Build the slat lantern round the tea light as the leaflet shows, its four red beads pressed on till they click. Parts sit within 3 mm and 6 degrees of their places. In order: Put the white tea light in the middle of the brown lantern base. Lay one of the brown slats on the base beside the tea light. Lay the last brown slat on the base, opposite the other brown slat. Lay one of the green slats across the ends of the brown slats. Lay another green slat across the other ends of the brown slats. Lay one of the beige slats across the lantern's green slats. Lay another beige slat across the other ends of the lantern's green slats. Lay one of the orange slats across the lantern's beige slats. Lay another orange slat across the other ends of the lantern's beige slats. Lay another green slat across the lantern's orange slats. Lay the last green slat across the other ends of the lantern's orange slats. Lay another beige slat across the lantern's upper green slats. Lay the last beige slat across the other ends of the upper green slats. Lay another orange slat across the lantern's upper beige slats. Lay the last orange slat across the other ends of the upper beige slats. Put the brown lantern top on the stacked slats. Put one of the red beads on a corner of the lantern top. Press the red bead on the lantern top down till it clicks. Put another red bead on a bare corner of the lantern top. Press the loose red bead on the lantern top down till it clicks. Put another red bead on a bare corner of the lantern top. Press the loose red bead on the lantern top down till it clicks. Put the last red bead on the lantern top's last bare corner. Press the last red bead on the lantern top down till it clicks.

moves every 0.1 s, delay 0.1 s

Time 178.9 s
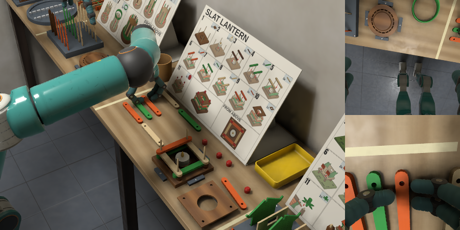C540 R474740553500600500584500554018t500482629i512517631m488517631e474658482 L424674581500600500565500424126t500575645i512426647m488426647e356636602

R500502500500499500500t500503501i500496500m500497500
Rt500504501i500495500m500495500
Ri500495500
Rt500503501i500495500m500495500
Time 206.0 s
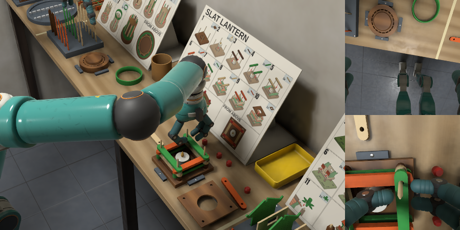C540 R509726495500600500584500555019t500481629i512517631m488517631e480649428 L424674581500600500565500424126t500575645i512426647m488426647e356636602

R500475500e497491498
R497469502e496487499
R483475513
R467487526
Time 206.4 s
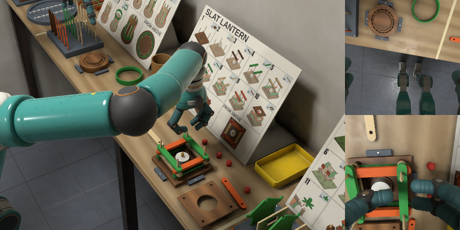C540 R506716497500600500584499555019t500481629i512517631m488517631e479645428 L424674581500600500565500424126t500575645i512426647m488426647e356636602

R459505533
R458521535e505501527
R459532533e505503531
R462533530
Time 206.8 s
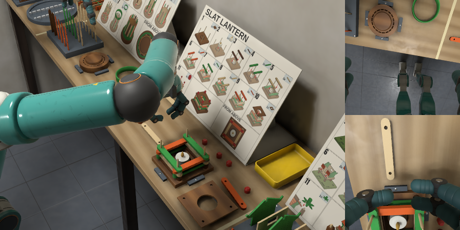C540 R487723511500600500584500555019t500481629i512517631m488517631e480645439 L424674581500600500565500424126t500575645i512426647m488426647e356636602

R470527523
R480518516
R491509508
R497503502
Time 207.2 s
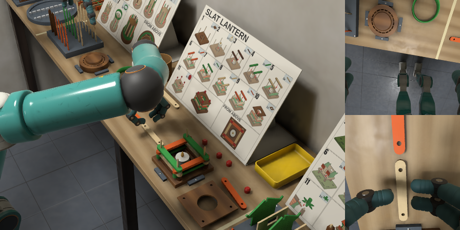C540 R477732519500600500584500555019t500481629i512517631m488517631e481648448 L424674581500600500565500424126t500575645i512426647m488426647e356636602

R500500500500500500500
hold
R500501500
R500510501
R499518501
